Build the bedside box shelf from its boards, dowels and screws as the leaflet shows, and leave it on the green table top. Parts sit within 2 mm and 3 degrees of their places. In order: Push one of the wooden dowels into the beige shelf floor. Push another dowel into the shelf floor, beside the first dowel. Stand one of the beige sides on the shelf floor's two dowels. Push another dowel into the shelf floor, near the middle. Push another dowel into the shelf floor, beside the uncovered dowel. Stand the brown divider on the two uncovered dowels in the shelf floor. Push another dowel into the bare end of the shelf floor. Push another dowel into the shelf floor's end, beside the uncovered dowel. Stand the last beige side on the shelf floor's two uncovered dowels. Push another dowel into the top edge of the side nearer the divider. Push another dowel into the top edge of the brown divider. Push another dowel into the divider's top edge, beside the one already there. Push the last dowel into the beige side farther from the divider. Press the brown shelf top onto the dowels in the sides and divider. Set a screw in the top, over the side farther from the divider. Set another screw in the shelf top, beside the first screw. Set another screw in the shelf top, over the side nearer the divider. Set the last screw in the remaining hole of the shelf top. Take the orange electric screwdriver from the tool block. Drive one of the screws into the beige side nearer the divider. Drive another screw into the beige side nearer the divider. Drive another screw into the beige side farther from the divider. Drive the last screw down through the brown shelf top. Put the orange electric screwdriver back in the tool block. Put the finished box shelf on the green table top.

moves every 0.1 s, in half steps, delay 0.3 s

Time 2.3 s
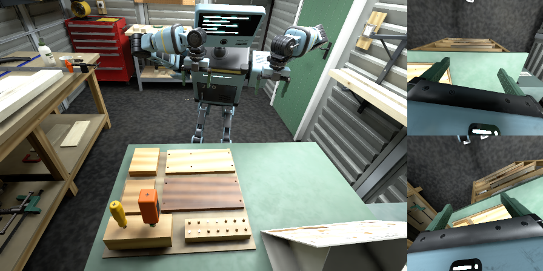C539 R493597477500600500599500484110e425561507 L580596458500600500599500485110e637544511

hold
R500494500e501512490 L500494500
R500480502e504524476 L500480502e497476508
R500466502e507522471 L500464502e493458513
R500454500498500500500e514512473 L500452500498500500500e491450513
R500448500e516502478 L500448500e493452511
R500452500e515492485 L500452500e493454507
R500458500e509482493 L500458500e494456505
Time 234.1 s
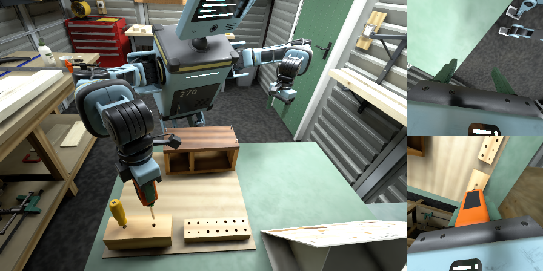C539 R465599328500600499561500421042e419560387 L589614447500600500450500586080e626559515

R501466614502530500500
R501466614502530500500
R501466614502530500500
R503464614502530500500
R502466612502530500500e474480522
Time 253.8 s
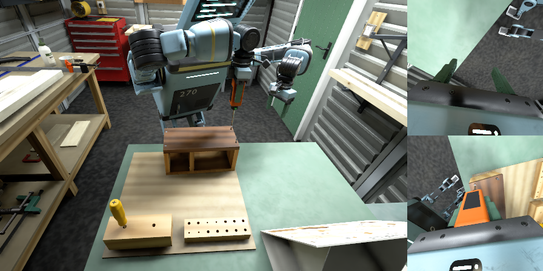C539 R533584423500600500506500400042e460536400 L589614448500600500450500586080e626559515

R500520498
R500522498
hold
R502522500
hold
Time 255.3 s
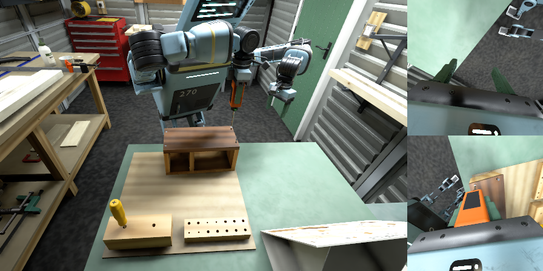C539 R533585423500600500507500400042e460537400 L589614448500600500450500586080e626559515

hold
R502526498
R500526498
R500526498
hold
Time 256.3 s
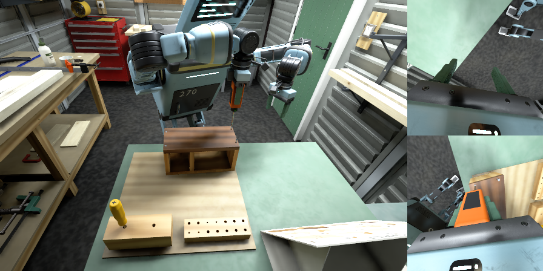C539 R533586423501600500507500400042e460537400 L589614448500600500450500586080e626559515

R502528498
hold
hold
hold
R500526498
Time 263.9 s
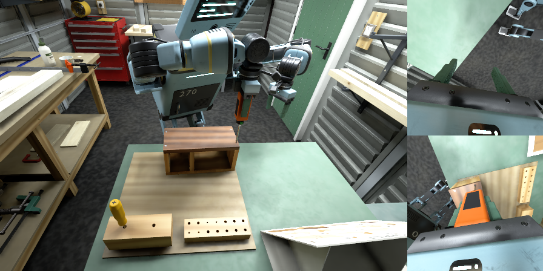C539 R536586401500600499507499400042e460542397 L589614448500600500450500586080e626559515

hold
R502528496
R502528496
R502528498
hold
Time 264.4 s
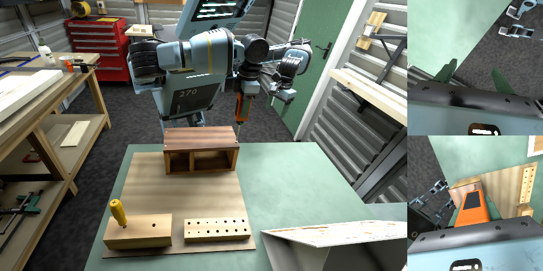C539 R536587401501600499507499400042e460542397 L589614448500600500450500586080e626559515

R502528498
hold
R502528498
R500528498
R500528498
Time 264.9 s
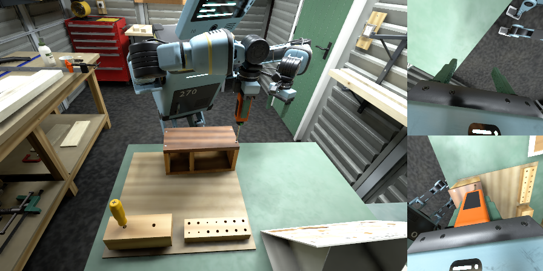C539 R536587401500600499507499400042e460542397 L589614448500600500450500586080e626559515

R502528496
R502528496
R502530498
hold
hold
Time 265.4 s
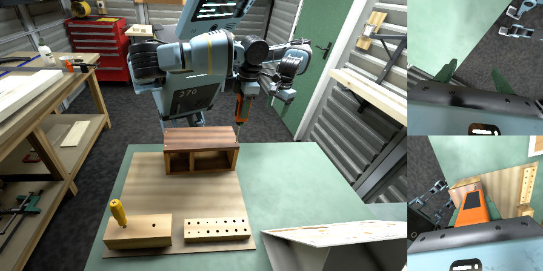C539 R536587401500600499508499400042e460543397 L589614448500600500450500586080e626559515

hold
hold
R502528498
R500530498
hold
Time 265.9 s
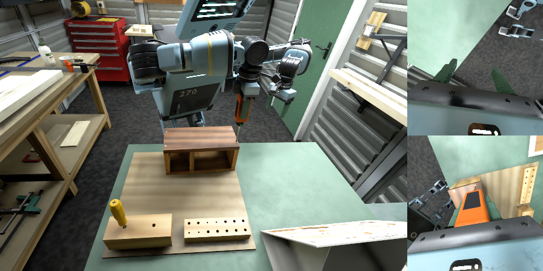C539 R536588401500600499508499400042e460543396 L589614448500600500450500586080e626559515

hold
hold
R502528498
R502528498
R502530498
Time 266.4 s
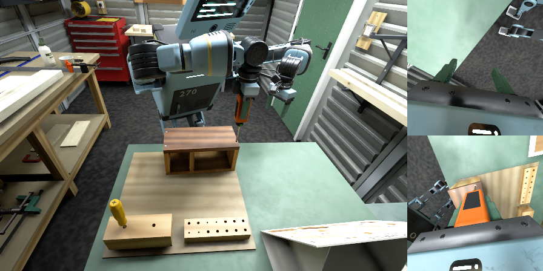C539 R536588401501600499508499400042e459543396 L589614448500600500450500586080e626559515

hold
hold
hold
hold
hold
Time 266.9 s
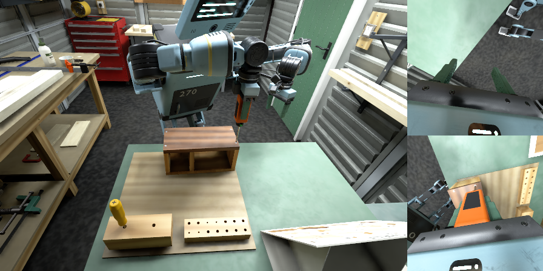C539 R536588401500600499509499400042e460543396 L589614448500600500450500586080e626559515

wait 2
R499506494
R493484489
R466472461
R435470432
R420484419
R418498413
R417504409e428514485
R415504409e433514488
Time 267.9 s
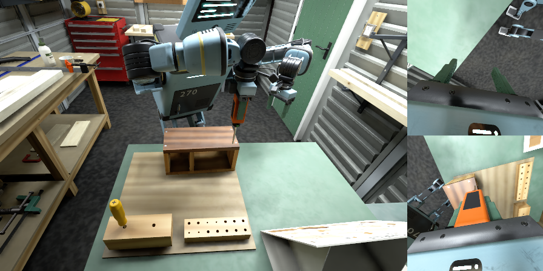C539 R529584393500600500506500400042e453543394 L589614448500600500450500586080e626559515

R416504411e439514492
R416508411e445518493
R417516411e451520494
R417526411e455524494
R420530413e461526496
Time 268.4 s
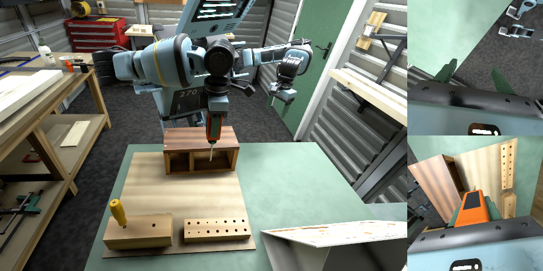C539 R506585368500600500506500400042e434547390 L589614448500600500450500586080e626559515

R420530413e470524497
R420532415e480522496
R422530415e486524497
R426530420e496520496
R437530431
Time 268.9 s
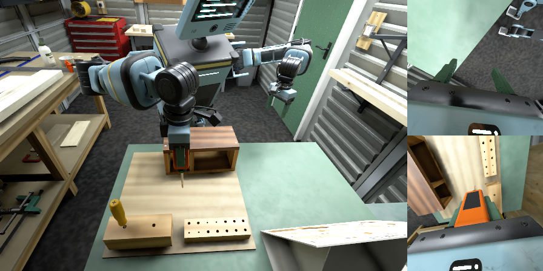C539 R483592344500600501506501400042e423553389 L589614448500600500450500586080e626559515

R460530456498500500500
R484528479
R497516494
R500504500
hold
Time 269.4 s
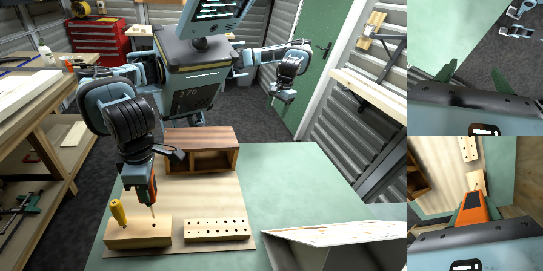C539 R465601325500600501506501400042e422559387 L589614447500600500450500586080e626558515

hold
R502504500
R504510502
R504514502
R500514500
R500516500
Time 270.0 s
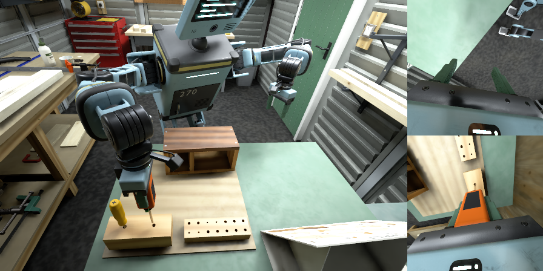C539 R465604324500600500506500400042e422560387 L589614448500600500450500586080e626558515

R500522500
R500530500
R500538500
R500542502
R500532502
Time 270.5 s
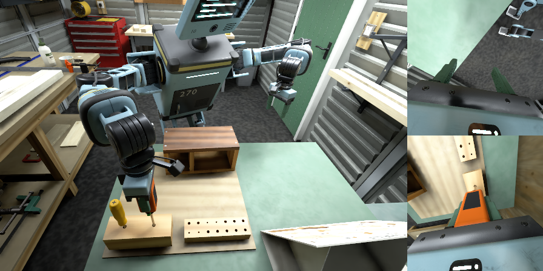C539 R465609324500600500506500400042e421563386 L589614448500600500450500586080e626558515

R500476500
R500424500
R500432502
hold
hold
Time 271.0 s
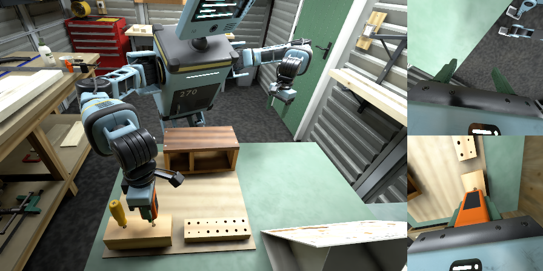C539 R465615324500600500506500400042e420566386 L589614447500600500450500586080e626559515

R500500498
hold
hold
R500500502500500500520
hold
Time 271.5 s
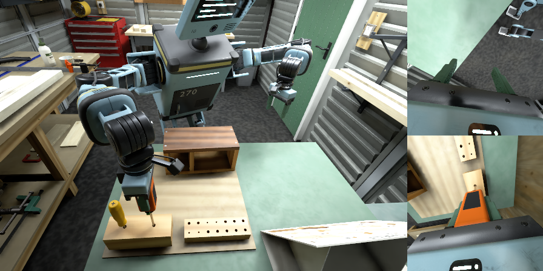C539 R465607324500600500506500400042e421562387 L589614447500600500450500586080e626559515

hold
hold
hold
hold
hold
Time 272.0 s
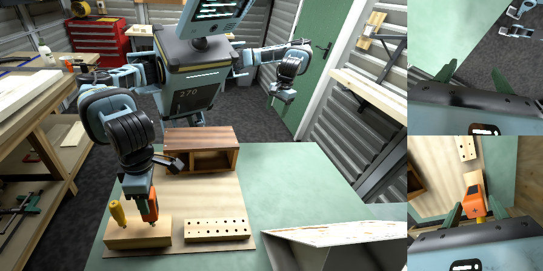C539 R465607324500600500506500400062e421562387 L589614448500600500450500586080e626558515

R500480500 L483500486500504500500
R501458506 L461500469500510500500
R497448532 L439498451500516500500
R492454563500498500518e444474519 L422498439500520500500e467474407
R488474585 L414498434500524500500
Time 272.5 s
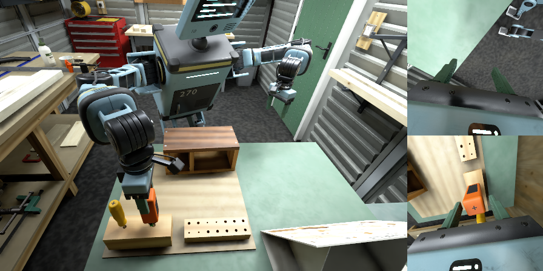C539 R465605324500600500506500400062e421562387 L588614446500600500451500587080e626558513

R489496597 L414498434500524500500
R490508605 L413500432498524500500
R490510611502498500500 L411500428498524500500e437490407
R488516612 L413500432500522500500e432492414
R486522612502498500500 L418502437500520500500e433498424
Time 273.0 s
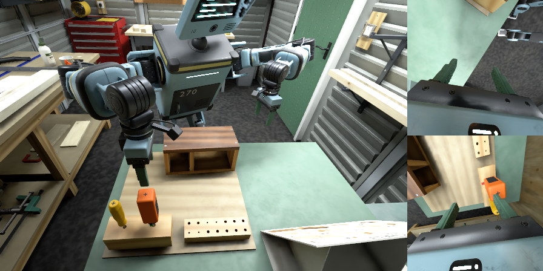C539 R463596342500600499507499400080e407557391 L567613430500600501468500595080e617553489

R488532610 L439510453498516502500
R490536607502498500500 L467518473498510502500
R492542607e462516524 L487516489
R490542607502498500500e468512523
R489542599e476514518
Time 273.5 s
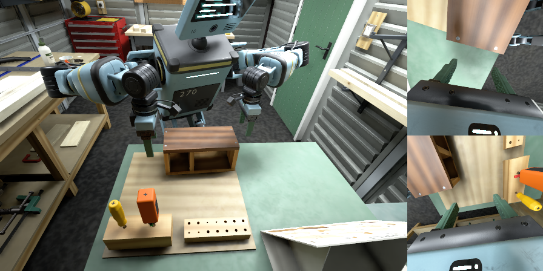C539 R460601371500600499509499400080e390561399 L545614413500600500487500599080e600553467

R490540587502498500500e477516514
R494538563e485512509
R497532536
R499520516
hold
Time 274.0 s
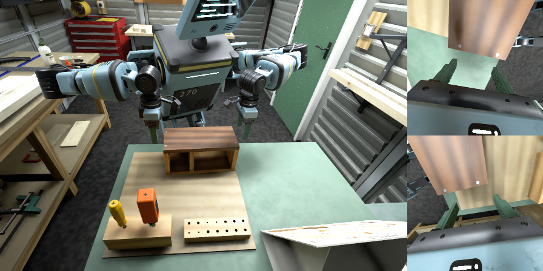C539 R457612398500600499510499401080e381565404 L543616412500600500489500599080e599554465

hold
hold
R506518501 L496518500500500498500
R510536501502500500500 L492538501
R506552501 L494556501
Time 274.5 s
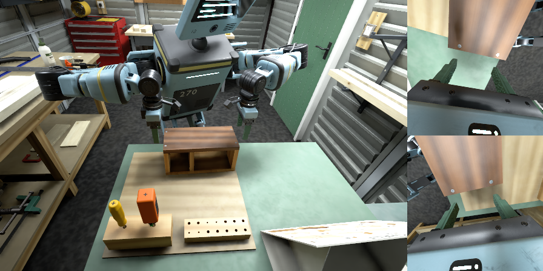C539 R457617403500600500511500401080e380567405 L543616412500600500489500599080e599554465

R502560500 L498562500
R500552500 L500552502
R500536500 L498536500
R508516501 L492518499
R514504503 L486506499
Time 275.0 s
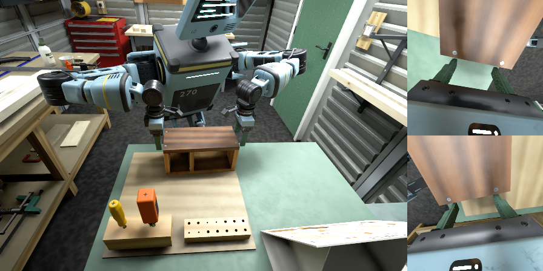C539 R458627403500600501511501401080e381570403 L542627412501600500489500599080e598559463

R514500501 L486500499
R512500501 L488500499
R516500501 L486500499e487490493
R518500502e517488488 L482500498500500502500e487494493
hold
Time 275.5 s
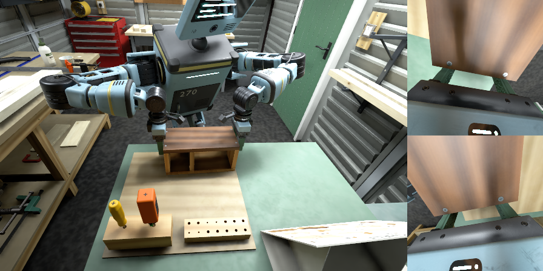C539 R460632404500600501511501401080e383572401 L541632412501600500489500599080e597562461

hold
R518500500
hold
R518498500 L480496500
R520478502 L484478499
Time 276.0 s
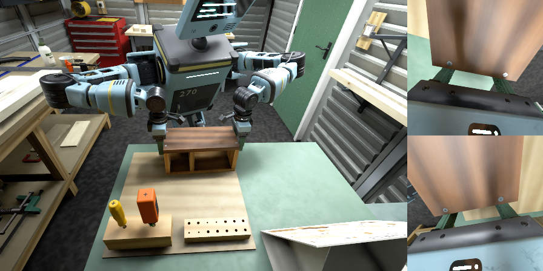C539 R460632404500600501510501401080e384571401 L541632412501600500489500599080e597561462

R528456501 L490456499
R557450505 L518448500
R589462510498500498500 L551460503
R612478512e617458445 L573476505498502502500
R620488511500500498500 L581488505
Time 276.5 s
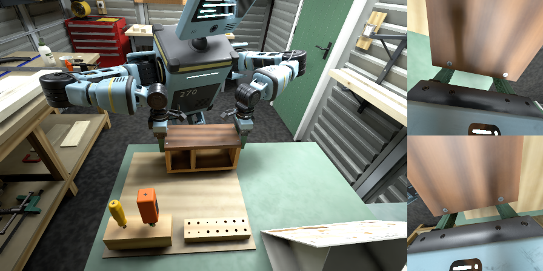C539 R462627403499600501510501401080e385569401 L543627411501600500489500599080e598560463

R620490511500500498500 L579492503e536496543
R618490513500502498500 L577492503500502500500
R620490513 L579490503
R620492513 L579494505
R620492513 L579494503498502502500
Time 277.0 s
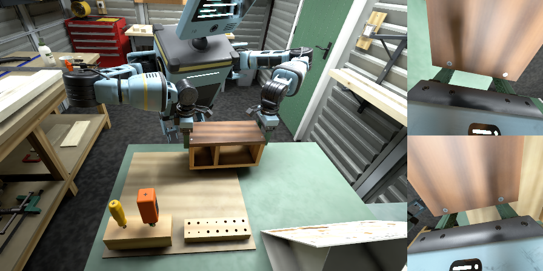C539 R488625406498600501509501400080e411562389 L569624413501600500490500600080e610559475

R620490513498502496500e617488505 L579492503
R620488513e618490513 L578492501
R622488513e610496518 L579492503500502500500
R622490513500500496500e609502524 L578492501500502500500
R618492513500502496500e603500531 L574494501
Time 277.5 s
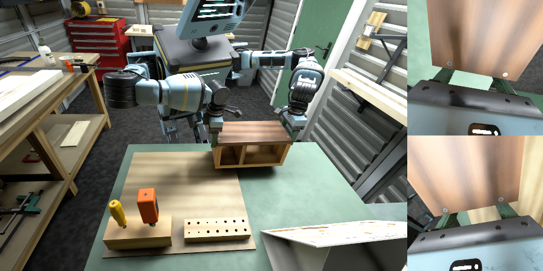C539 R515625409498600501507501400080e440560386 L596625415500600500492500600080e619563487

R602508513e591510530 L558510499
R579524511 L538528499498502500500
R553528507 L510532495
R531520505 L487524493
R518514504 L475516494
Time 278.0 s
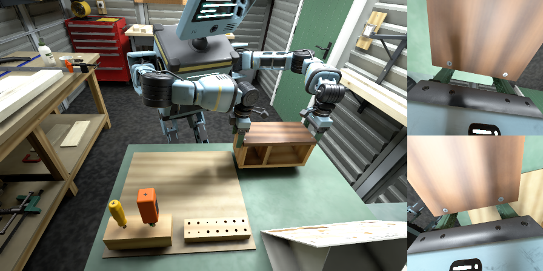C539 R540628411498600501506501400080e465562392 L621628417501600500493500600080e622566493

R516510505 L473512494
R518502504 L475504494
L473500494
hold
hold
